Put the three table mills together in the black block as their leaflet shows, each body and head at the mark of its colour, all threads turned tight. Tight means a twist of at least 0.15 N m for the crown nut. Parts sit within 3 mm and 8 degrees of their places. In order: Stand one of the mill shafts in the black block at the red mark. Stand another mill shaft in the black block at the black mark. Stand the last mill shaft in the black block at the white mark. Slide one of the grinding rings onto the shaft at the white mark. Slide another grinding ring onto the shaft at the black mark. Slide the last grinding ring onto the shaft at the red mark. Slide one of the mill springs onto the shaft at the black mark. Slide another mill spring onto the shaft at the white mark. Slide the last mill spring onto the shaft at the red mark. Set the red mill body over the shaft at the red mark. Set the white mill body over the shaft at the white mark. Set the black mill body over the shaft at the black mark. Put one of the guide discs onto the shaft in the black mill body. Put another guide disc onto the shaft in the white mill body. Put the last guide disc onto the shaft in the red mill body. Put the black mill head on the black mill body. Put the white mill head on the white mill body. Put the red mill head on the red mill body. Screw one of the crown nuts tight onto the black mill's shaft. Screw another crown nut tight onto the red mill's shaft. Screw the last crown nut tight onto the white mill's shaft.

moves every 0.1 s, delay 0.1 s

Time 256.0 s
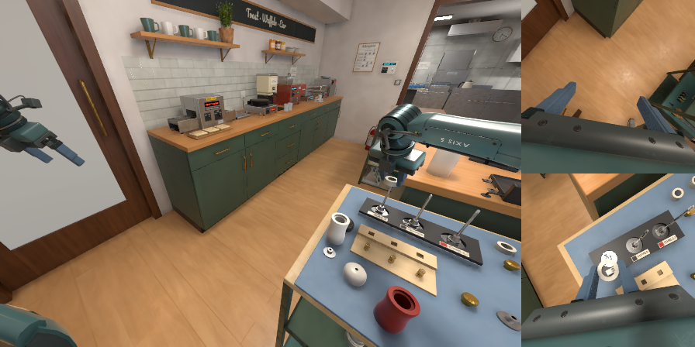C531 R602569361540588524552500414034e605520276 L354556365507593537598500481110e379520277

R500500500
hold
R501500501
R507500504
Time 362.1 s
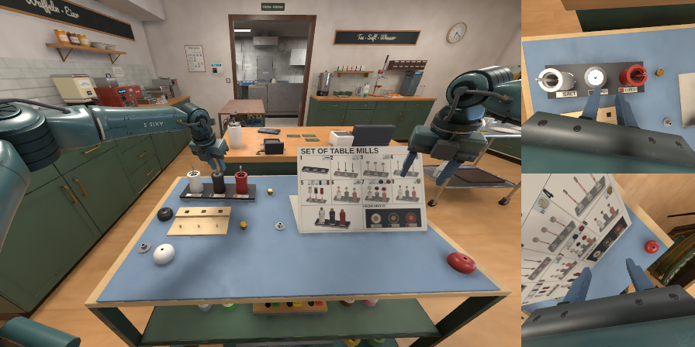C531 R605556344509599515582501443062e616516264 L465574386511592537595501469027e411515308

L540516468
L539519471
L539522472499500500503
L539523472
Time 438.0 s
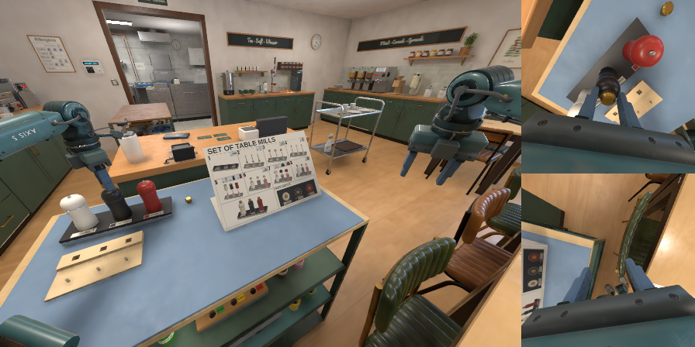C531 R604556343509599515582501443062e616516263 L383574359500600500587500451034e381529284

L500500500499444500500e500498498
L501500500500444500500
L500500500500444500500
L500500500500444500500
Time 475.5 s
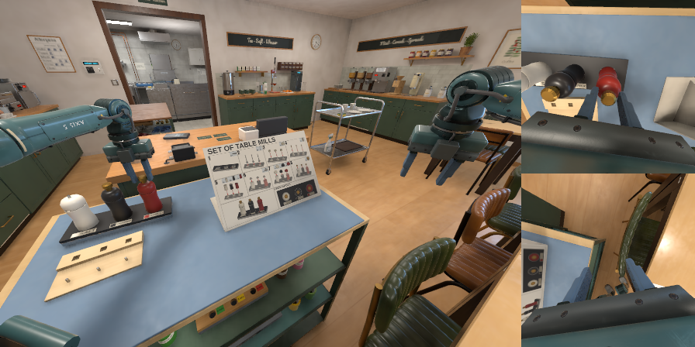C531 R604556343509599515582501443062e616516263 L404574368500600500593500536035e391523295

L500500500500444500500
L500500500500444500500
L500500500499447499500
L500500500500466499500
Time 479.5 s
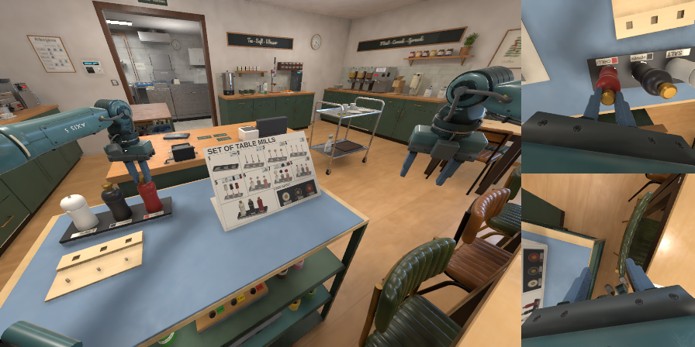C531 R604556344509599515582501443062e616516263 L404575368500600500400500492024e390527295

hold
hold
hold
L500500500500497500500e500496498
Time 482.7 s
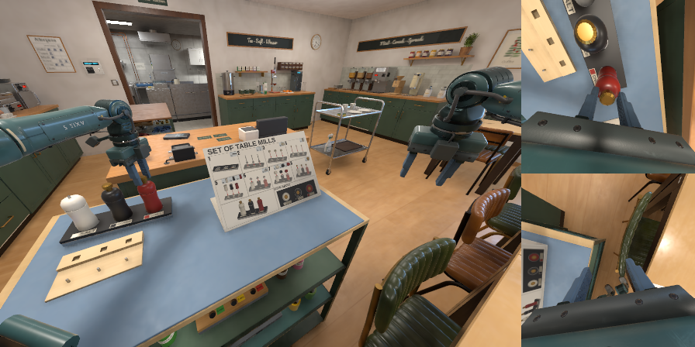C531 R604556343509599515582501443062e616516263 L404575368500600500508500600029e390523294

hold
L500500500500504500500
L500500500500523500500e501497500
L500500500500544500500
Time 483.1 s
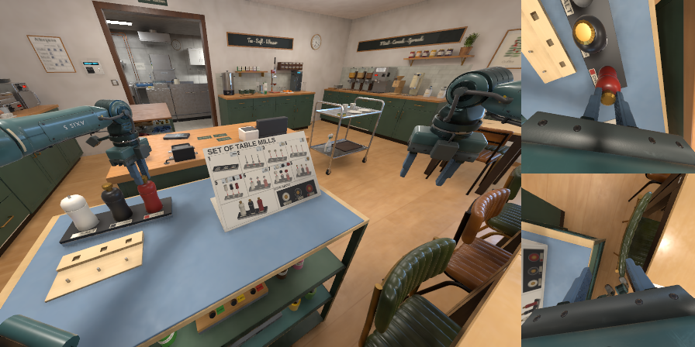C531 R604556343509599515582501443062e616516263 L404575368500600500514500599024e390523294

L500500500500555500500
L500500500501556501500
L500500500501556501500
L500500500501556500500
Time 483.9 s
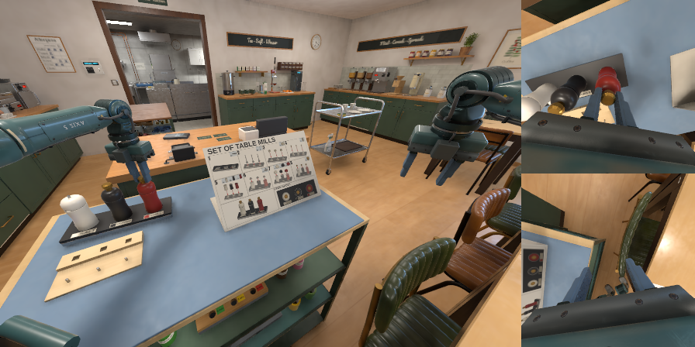C531 R604556343509599515582501443062e616516263 L404575368500600500598500482024e390523294

L499500500501556501500
L499500501501556501500
L499500501501556501500e500499499
L499500501501557501500
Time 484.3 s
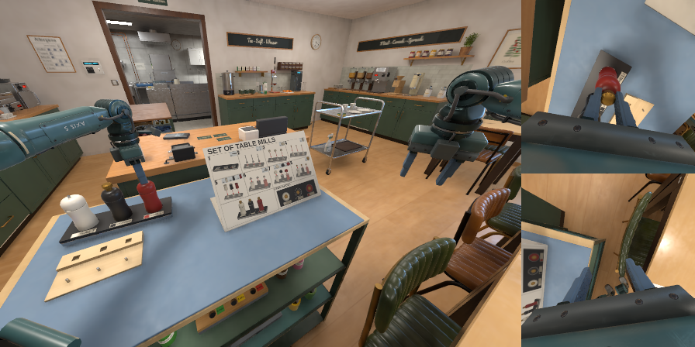C531 R604556344509599515582501443062e616516263 L404575368500600499554499416024e390525295

L500500501501557501500
L500500501501556501500
L500500501502556500500
L500500500502557500500
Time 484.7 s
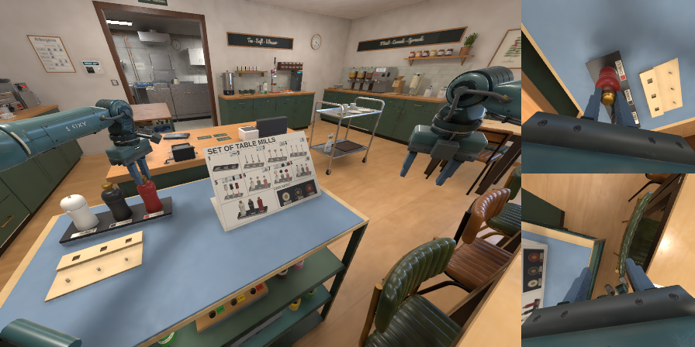C531 R604556344509599515582501443062e616516263 L404575368500600499475499403024e390525295

L500500501501557500500e500499499
L500500501501556500500
L500500501501556500500
L500500500501553500500
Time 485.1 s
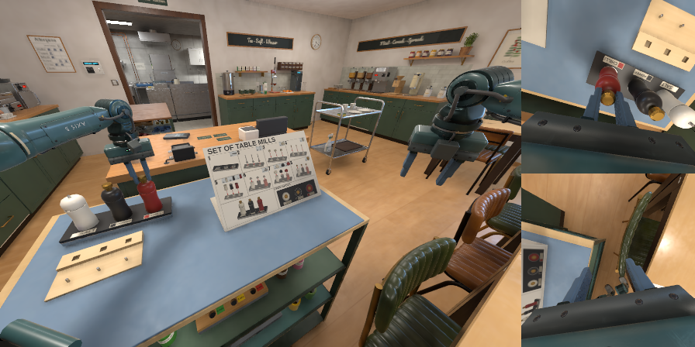C531 R604556343509599515582501443062e616516263 L404575368500600499412500453024e390525295

L500500500501534500500
hold
hold
hold
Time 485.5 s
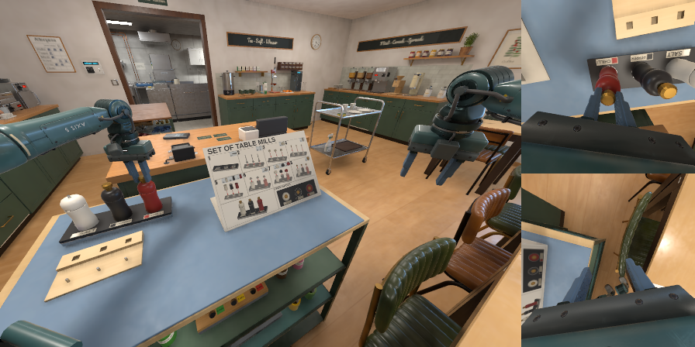C531 R604556343509599515582501443062e616516263 L404575368500600500400500492024e390526295

L500500501500500500511
hold
hold
hold
hold
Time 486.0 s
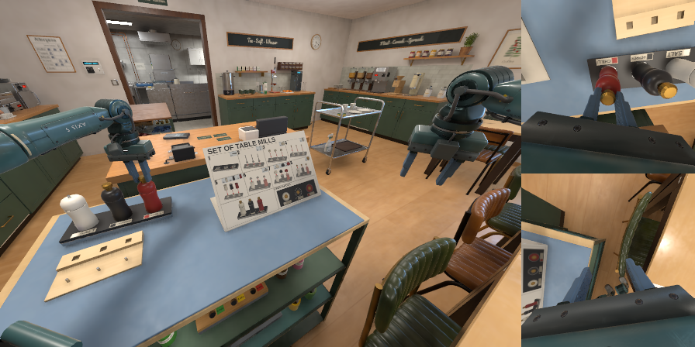C531 R604556343509599515582501443062e616516263 L404575368500600499400500492030e390526295

hold
L500500500500488500500
L500500500500466500500e499497497
L500500500500450500500
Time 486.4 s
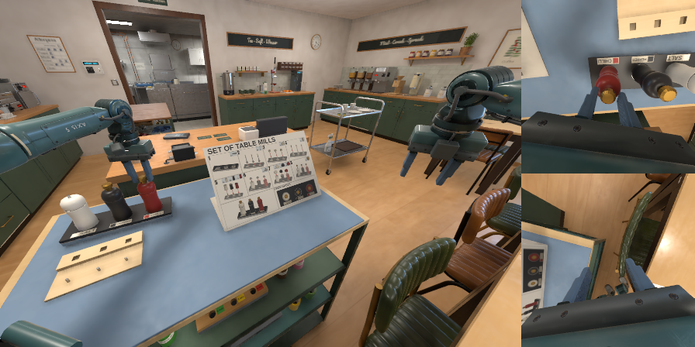C531 R604556343509599515582501443062e616516263 L404575369500600500402500479035e390526295

L500500500500444500500
L500501499499443500500
L500500499499443499500
L500500500500444499500e500496499
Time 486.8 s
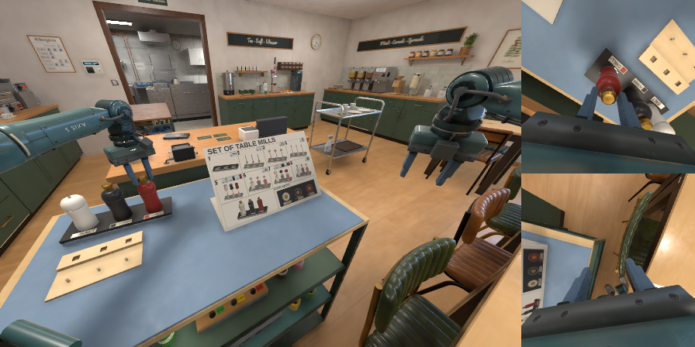C531 R604556343509599515582501443062e616516263 L404575368500600500448500415035e390526295

L500500500500444500500
L500499500499444500500
L500500500499444500500
L500500500499443500500
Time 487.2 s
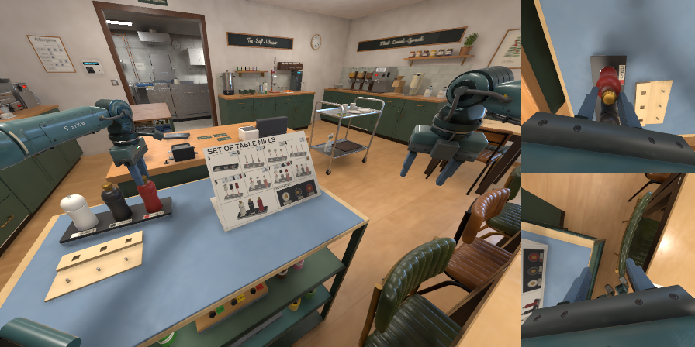C531 R604556343509599515582501443062e616516263 L404575368500600500528500404035e390525295

L500500500500444500500
L500500500500444499500e500496499
L500500500500443499500
L500500501500443500500
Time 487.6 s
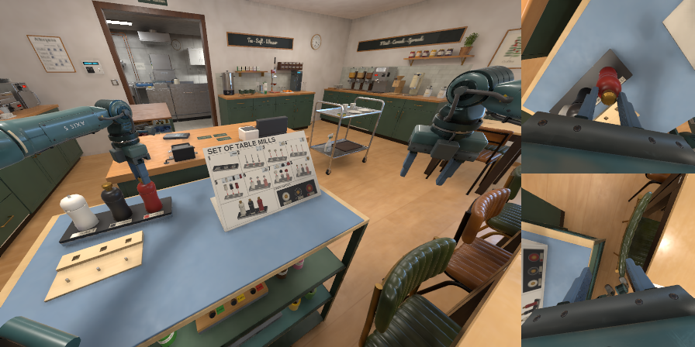C531 R604556343509599515582501443062e616516263 L404575368500600500589500455035e390524294

L500500500499444500500
L500500500499444500500
L500500500499444500500
L500500500500444500500e500496499
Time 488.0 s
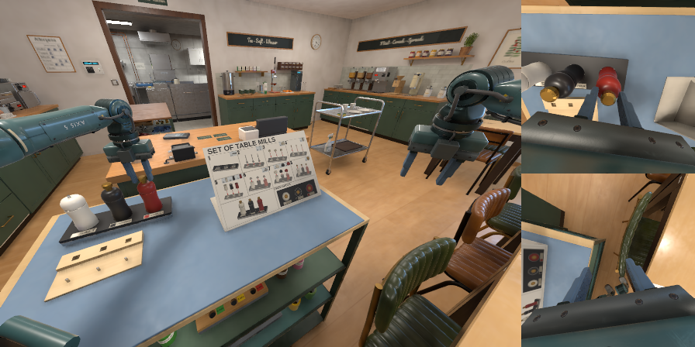C531 R604556343509599515582501443062e616516263 L404575368500600500593500536035e391524295

L500500500500444499500
L500500500500444499500
L500501500499443500500
L500500500499456500500
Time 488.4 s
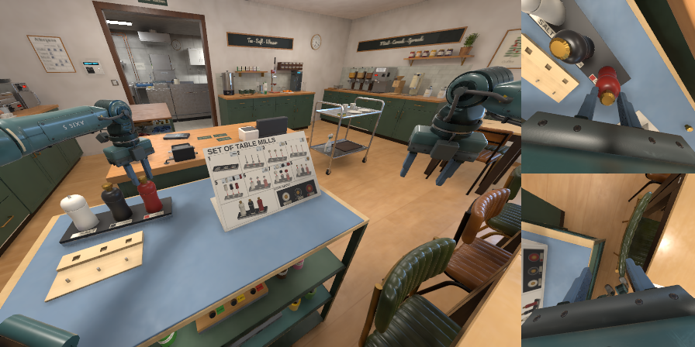C531 R604556344509599515582501443062e616516263 L404575368500600500537500593035e390523294

L500500500499478500500
hold
hold
L500500500500500500465
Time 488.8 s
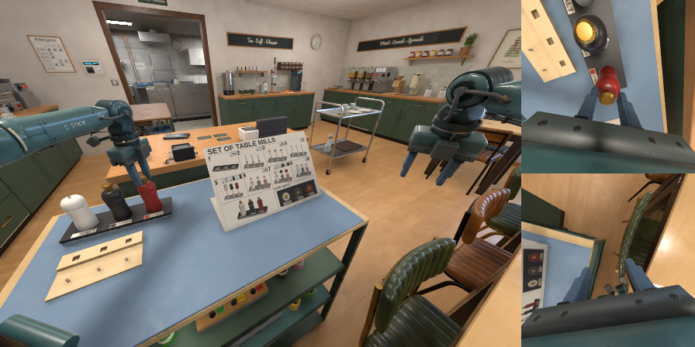C531 R604556343509599515582501443062e616516263 L404575368500600500508500600035e391523295

hold
hold
hold
hold
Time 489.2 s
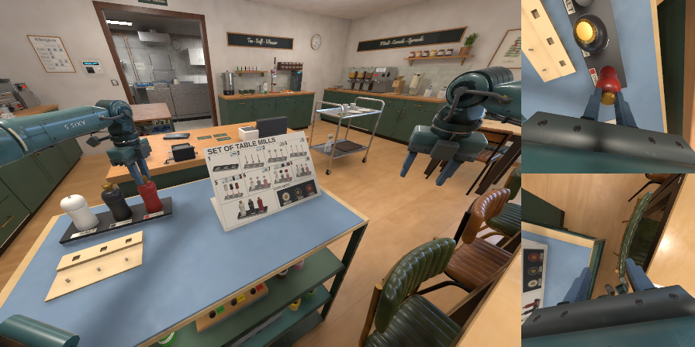C531 R604556343509599515582501443062e616516263 L404575368500600500508500600024e391523295

hold
L500500500500513500500
L500500500501535500500
L500500500501550500500e500499500
L500500500501555500500
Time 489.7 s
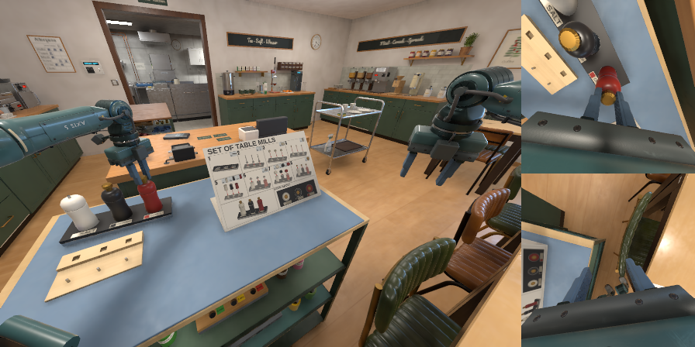C531 R604556343509599515582501443062e616516263 L404575368500600500540500592024e391523295

L500500500501556501500
L500500500501557501500
L499500500501557500500
L499500500501556500500e500499501
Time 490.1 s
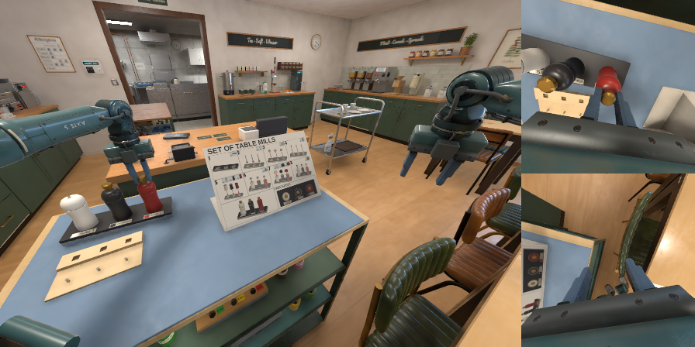C531 R604556343509599515582501443062e616516263 L404575368500600500594500533024e390524295

L499500501501556501500
L500500501501556501500
L500500500501556501500
L499500500501557501500
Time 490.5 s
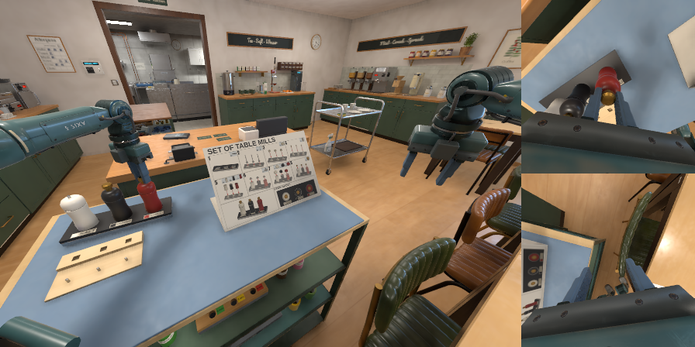C531 R604556344509599515582501443062e616516263 L404575368500600499589499454024e391524295

L499500500501557501500
L499500501501556501500e500499500
L500500501501556500500
L500500501501556500500
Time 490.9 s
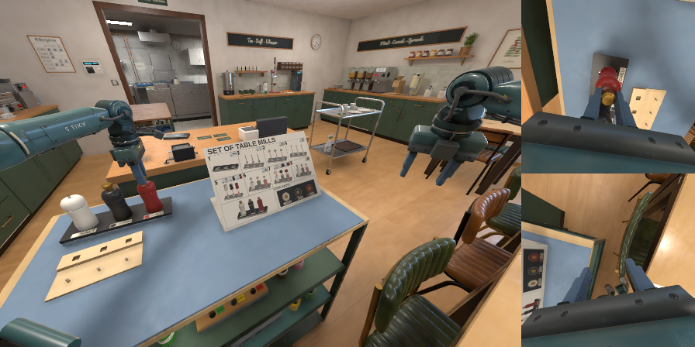C531 R604556344509599515582501443062e616516263 L404575368500600499526499403024e390525295

L500500501502557500500
L500500501502557500500
L500500501502556500500
L500500501501556500500e500498498
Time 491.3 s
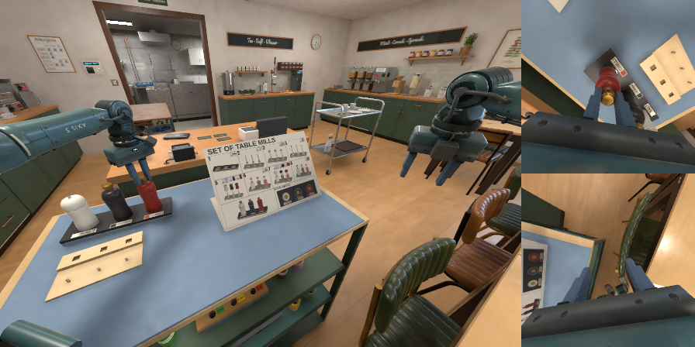C531 R604556343509599515582501443062e616516263 L404575368500600500446500416024e390526295

L500500501501556500500
L500500501501557500500
L500500500501545500500
L500500500501522500500
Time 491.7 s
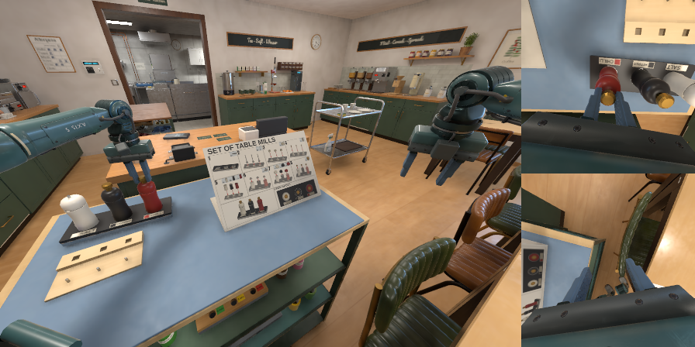C531 R604556343509599515582501443062e616516263 L404575368500600499402500481024e390526295

hold
hold
L500500500500500500510
hold
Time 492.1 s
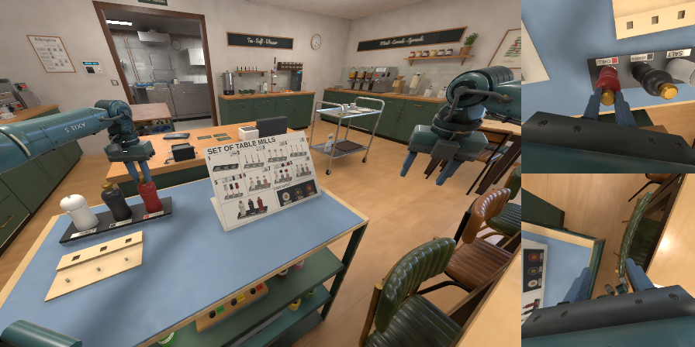C531 R604556344509599515582501443062e616516263 L404575368500600500400500492024e390526295

hold
hold
L500500500500496500500
L500500500500477500500
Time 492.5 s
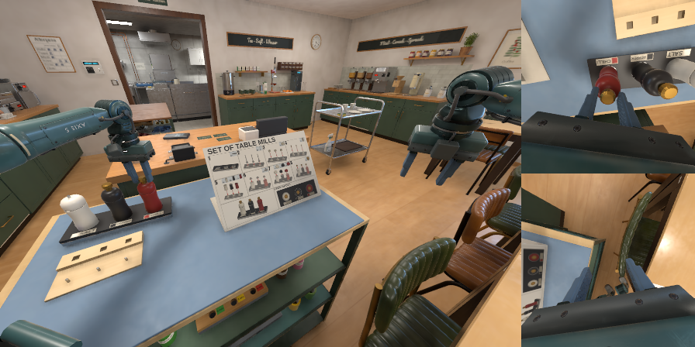C531 R604556343509599515582501443062e616516263 L404575368500600500400500492034e390526295

L500500500500456500500
L500500500500446500500
L500500500499444500500e501496500
L500500500499444500500
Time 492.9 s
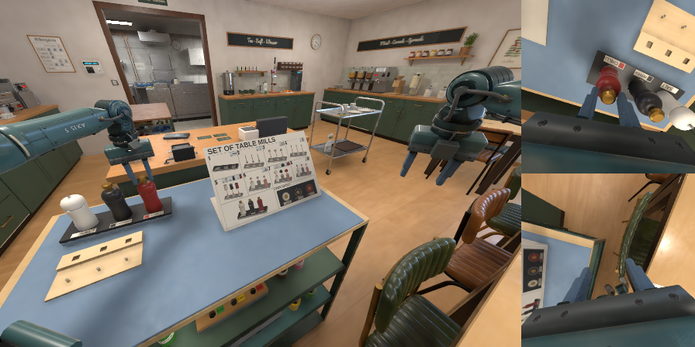C531 R604556343509599515582501443062e616516263 L404575368500600500424500435034e390526295

L500499500500444500500
L500500500500444500500
L500500500500443499500
L500500500499443499500e501496499
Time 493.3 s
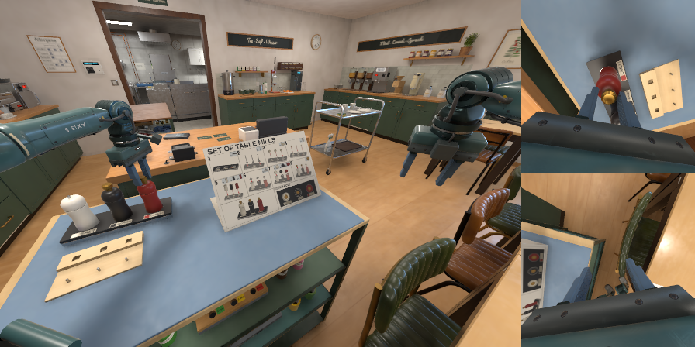C531 R604556343509599515582501443062e616516263 L404575368500600500497500400034e390526295

L500500500499444500500
L500499500499444500500
L500500500500443500500
L500500500500443500500
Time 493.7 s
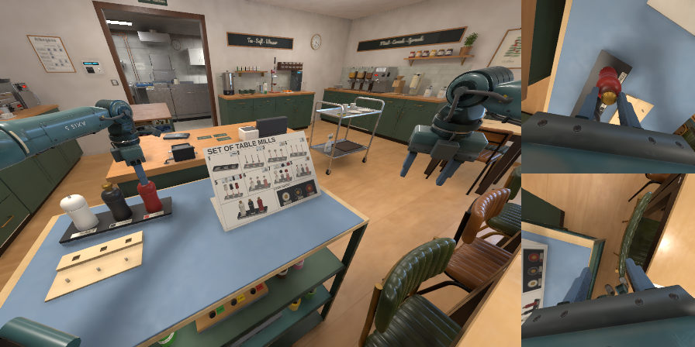C531 R604556343509599515582501443062e616516263 L404575368500600500571500430034e390524295

L500500500500444500500
L500500500499444499500e501496500
L500500500499444499500
L500500501500444500500
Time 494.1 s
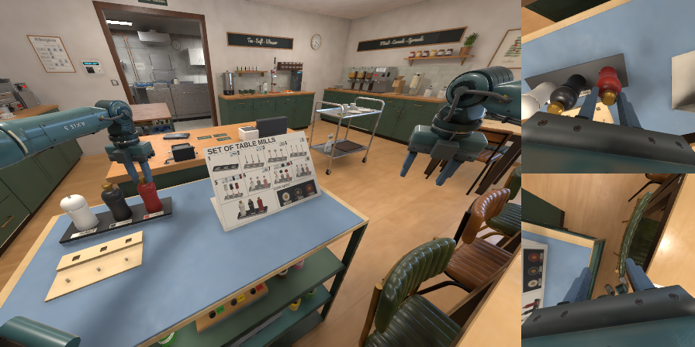C531 R604556344509599515582501443062e616516263 L404575368500600500600500505034e390524294

L500501500500444500500
L500500500499443500500
L500499500499443500500
L501500500499444500500e502495500
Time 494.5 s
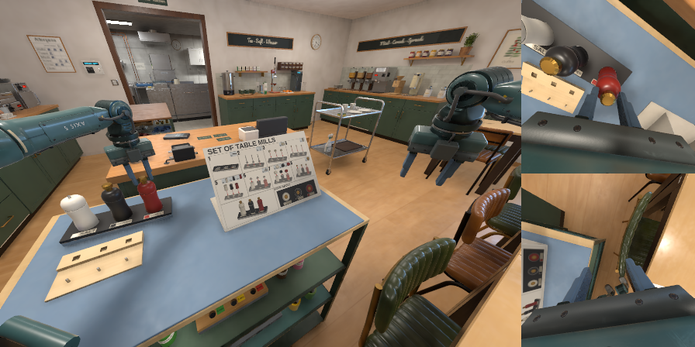C531 R604556343509599515582501443062e616516263 L404575368500600500563500577034e390524294

L500500500500448499500
L500500500500467500500
L500500500500487500500
L500500500
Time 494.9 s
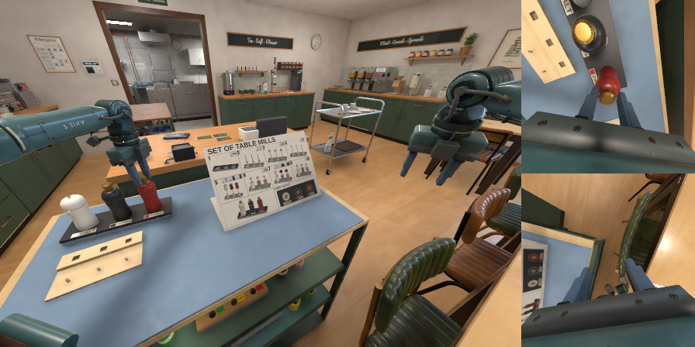C531 R605556343509599515582501443062e616516263 L404575368500600500508500600034e391522294

L500500500500500500466
hold
hold
hold
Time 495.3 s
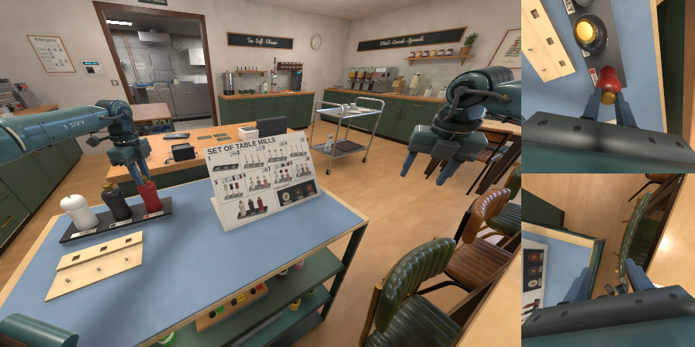C531 R604556343509599515582501443062e616516263 L404575368500600500508500600024e391522294

L500500500500504500500
L500500500500523500500
L500500500500543500500
L500500500500553500500
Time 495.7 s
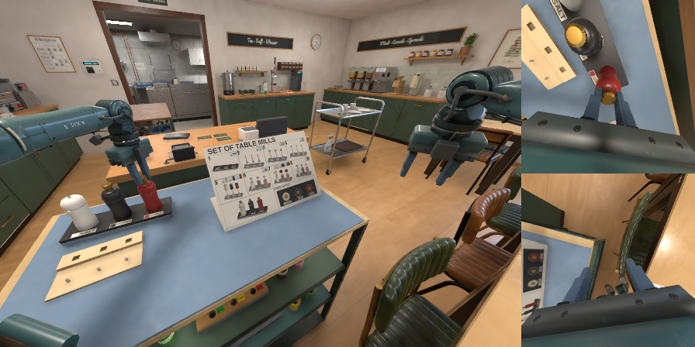C531 R604556343509599515582501443062e616516263 L404575368500600500530500595024e391522294

L499500500501554500500
L499500500501555500500e499500498
L500500500501555501500
L500500500501555501500
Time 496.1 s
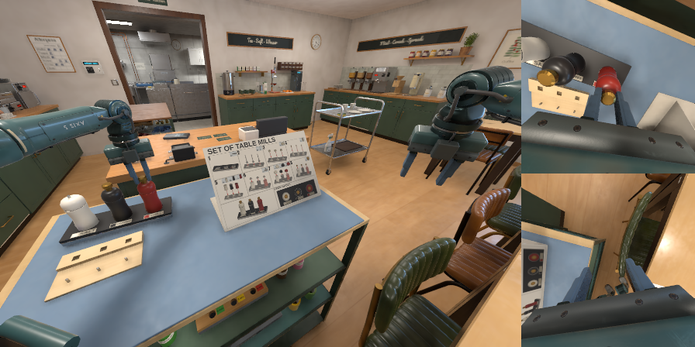C531 R604556344509599515582501443062e616516263 L404575368501600500589499545024e390523295

L499500500501555501500
L499500500501555500500
L500500500501555501500e500499500
L500500500501555501500
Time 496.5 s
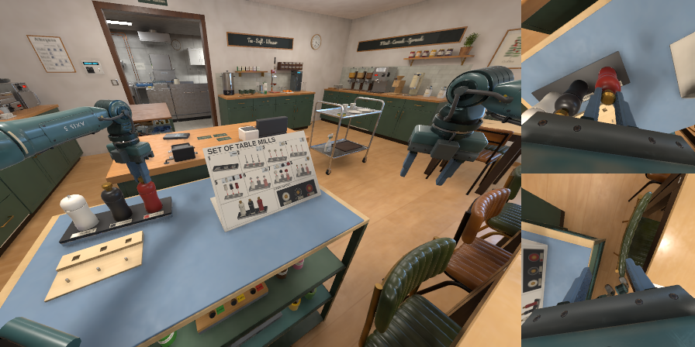C531 R604556343509599515582501443062e616516263 L404575368501600500594499467024e390525295

L499500501501555501500
L499500501501555501500
L499500501501555501500
L500500500501555501500
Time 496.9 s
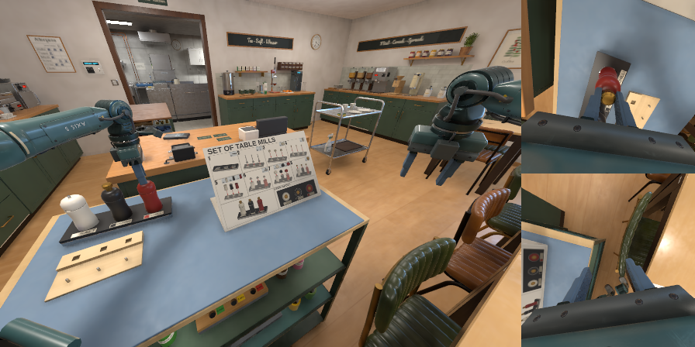C531 R604556344509599515582501443062e616516263 L404575368500600499541499409024e390525295

L500500501501555501500e500499499
L500500501501555500500
L500500501501555500500
L500500500502555500500
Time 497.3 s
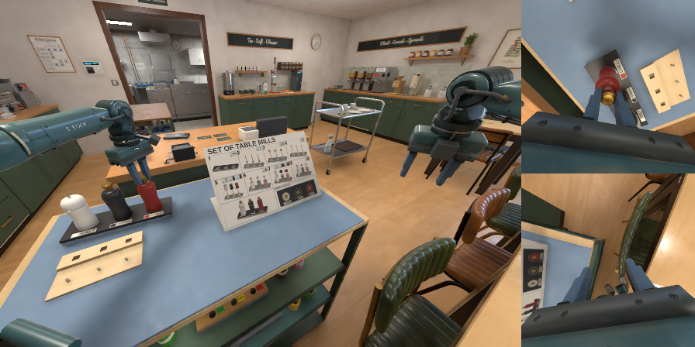C531 R604556343509599515582501443062e616516263 L404575368500600499463499407024e390525295

L500500500502555500500
L500500501501555500500e500499499
L500500501501552500500
L500499500500533500500
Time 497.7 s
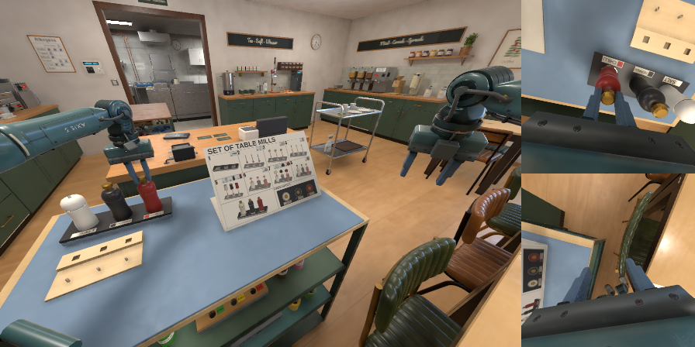C531 R605556343509599515582501443062e616516263 L404575368500600500408500461024e390526295

L500499500500513500500
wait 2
L500500500500501500500
hold
R505499498501500500500 L500500500500501500510
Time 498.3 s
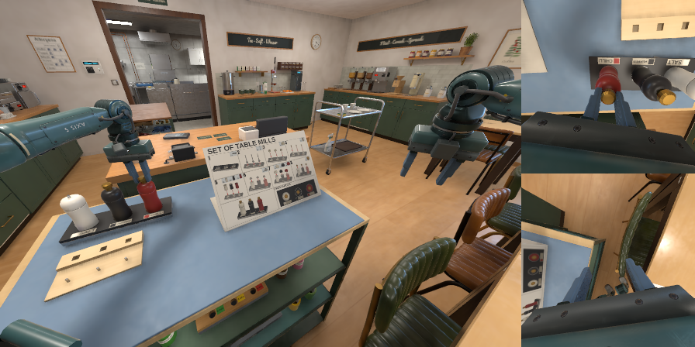C531 R604556343509599515582501443062e616516263 L404575368500600500402500480024e390526295

R514497494502501499500
R526493489504502497497 L500495500
R539490484505503496500 L500488499
R547488480506503495497 L501478499
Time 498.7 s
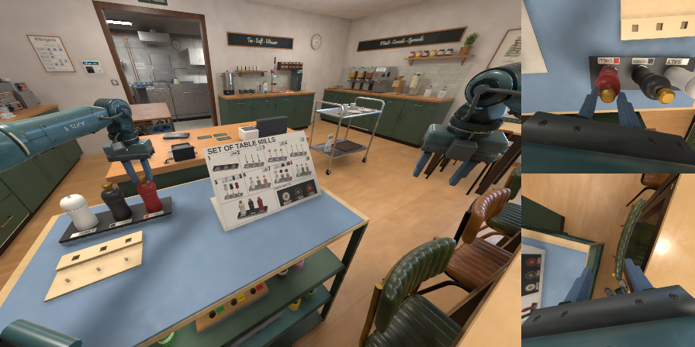C531 R612554340512598518581501441059e619516259 L404574368500600500402500480034e390526295

R550488478507503495500 L501468500
R550488479507504494500 L500466500
R550488479507504494500 L499473500
R550487479507504494495 L500484500
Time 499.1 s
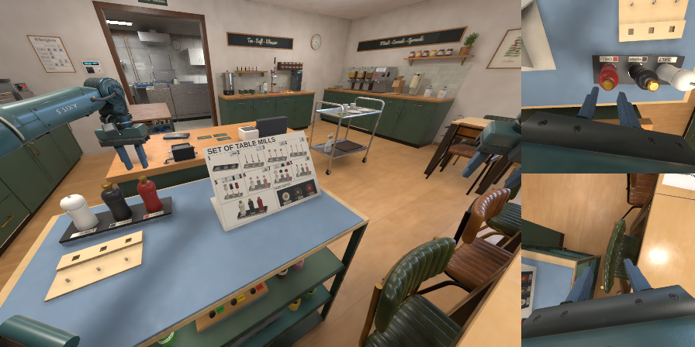C531 R634549331521594527578501437056e627518246 L404561368500600500402500480034e392522295

R551487479506504494500e509503472 L500493500
R551487479506504494500
R550487478506503494500
R550487478507503494495
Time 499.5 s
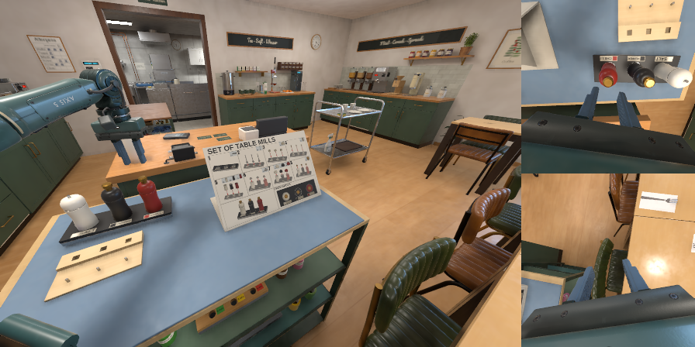C531 R655543322530589535574501433051e631520234 L404558368500600500402500480034e393520296

R551487478507504494500
R550487479506504493500
R549487479506504493500
R543489482505503494497
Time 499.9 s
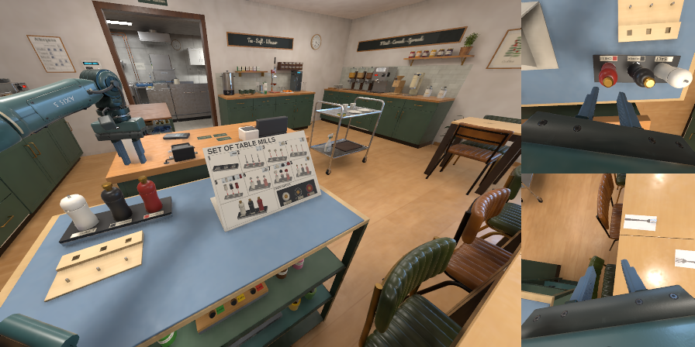C531 R677538313540582541571500429046e633524226 L404558368500600500402500480034e393520296

R533492486504502496500
R520494492503502497500
hold
R502499499
